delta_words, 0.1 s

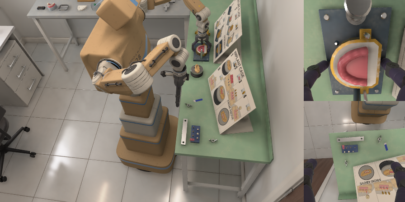R 18 1007 731, 0 100 0, 26 0 97, 126, tips 0 -74 146, 0 74 147. L 195 1353 1344, 0 100 -1, 99 0 -14, 91, tips 0 54 146, 0 -53 147. Base. Camera 1384, -10 82 56, 99 12 0

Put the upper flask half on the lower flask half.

R right 0 tipaway 0 L up 18 close 1t500501500 B500500500
